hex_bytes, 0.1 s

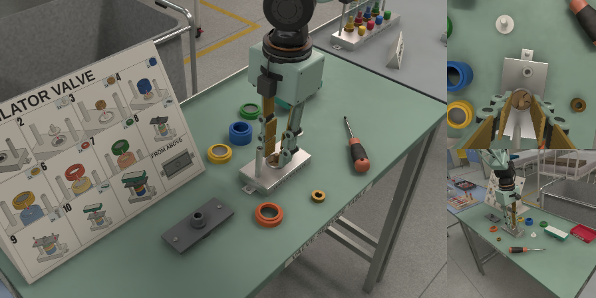R 115 676 772, 0 100 0, 70 0 -71, 34. Camera 736, 0 66 75, 100 0 0

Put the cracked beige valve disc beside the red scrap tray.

800800800800800800FFF
